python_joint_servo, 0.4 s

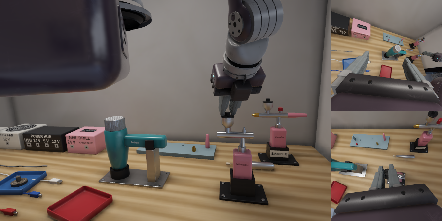R joints 81 -8 86 89 92 38 19, 239 -442 1079, 64 -9 -76, -15 -99 0, 15. L joints 18 -10 51 133 -75 -53 -147, 327 93 1212, 49 -65 -58, -56 -75 35, 94. Torso joints 929. Base. Camera -228 -229 1177, 97 -13 -19, -14 -99 -6
right.servo_j([1.419, -0.134, 1.510, 1.549, 1.609, 0.669, 0.335])
right.gripper.move(0.015)
left.servo_j([0.312, -0.181, 0.888, 2.329, -1.307, -0.922, -2.565])
left.gripper.move(0.094)
torso.move(0.929)
base.move(0.000, 0.000, 0.000)

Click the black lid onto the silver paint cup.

right.servo_j([1.417, -0.131, 1.506, 1.549, 1.607, 0.662, 0.339])
right.gripper.move(0.023)
left.servo_j([0.311, -0.181, 0.888, 2.329, -1.305, -0.922, -2.566])
